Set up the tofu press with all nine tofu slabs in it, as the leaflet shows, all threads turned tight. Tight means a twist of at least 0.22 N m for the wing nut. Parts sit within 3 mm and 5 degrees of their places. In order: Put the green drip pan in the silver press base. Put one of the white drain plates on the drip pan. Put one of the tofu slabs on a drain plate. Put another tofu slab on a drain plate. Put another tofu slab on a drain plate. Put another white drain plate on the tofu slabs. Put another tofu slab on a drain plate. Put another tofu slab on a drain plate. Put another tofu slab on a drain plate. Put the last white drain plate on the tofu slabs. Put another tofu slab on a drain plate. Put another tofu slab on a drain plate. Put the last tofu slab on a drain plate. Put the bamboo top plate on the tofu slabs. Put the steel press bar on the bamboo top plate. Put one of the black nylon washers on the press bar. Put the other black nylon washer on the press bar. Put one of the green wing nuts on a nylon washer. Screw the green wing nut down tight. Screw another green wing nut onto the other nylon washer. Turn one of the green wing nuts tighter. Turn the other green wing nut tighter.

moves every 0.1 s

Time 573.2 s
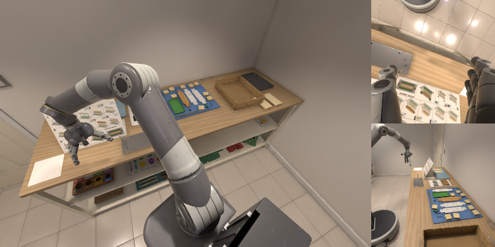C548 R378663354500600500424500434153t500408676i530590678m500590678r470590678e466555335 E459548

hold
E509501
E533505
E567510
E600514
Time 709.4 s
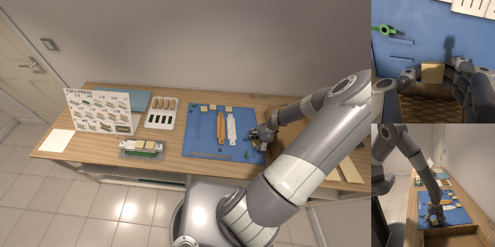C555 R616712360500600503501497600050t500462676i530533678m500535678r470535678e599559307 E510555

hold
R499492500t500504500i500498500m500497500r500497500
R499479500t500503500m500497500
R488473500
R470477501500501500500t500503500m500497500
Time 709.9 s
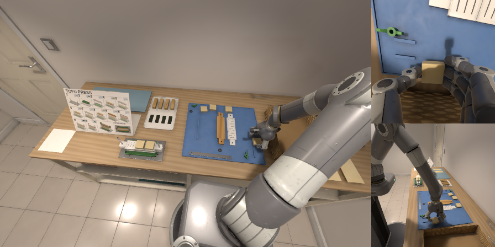C555 R613705360500600503501497600048t500463676i530532678m500534678r470534678e595554304 E510555

R455484501i500499500r500497500
R449488502m500497500
R448490501t500504499i500499500m500496499
R447490501m500497499
R447490502500501500500t500503500
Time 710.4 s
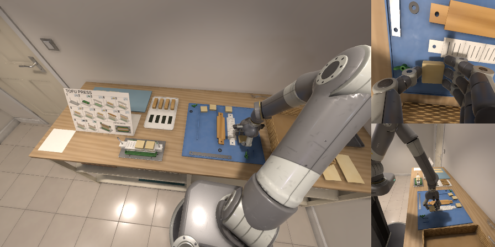C555 R586698361500600503502497600046t500464676i530531678m500533678r470533678e579545306 E510555

R447490502t500502500m500498500r500499500
R447490501499501501500t500501500
R448490501i500501500m500499500
R448490501
R447490502e476494499
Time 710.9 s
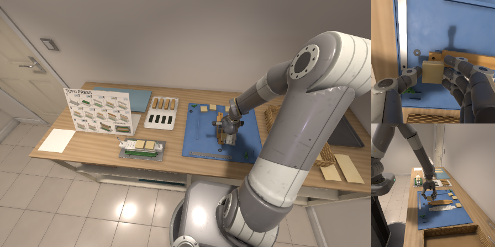C555 R557692361500600503504497600046t500464676i530531678m500533678r470533678e562540306 E510555

R447490501500501500500e477495499
R448490501t500501500e476495500
R447490502e475496500
R447490502500500501500
R448490501
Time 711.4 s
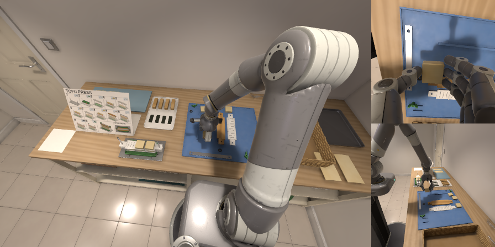C555 R528687362500600503505497600046t500464676i530532678m500533678r470533678e549537306 E510555

R448490502
R447490502500501501500
R447490502
R448490501
R448490501
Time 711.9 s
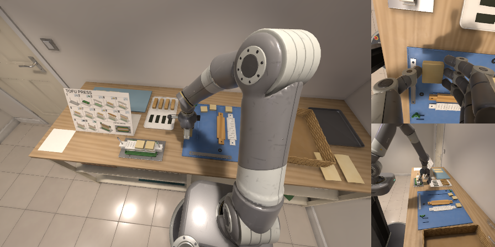C555 R499681363500600503506497600047t500464676i530532678m500533678r470533678e536538307 E510555

R447491501
R447492501500501500500
R448492500
R448494498
R447496496
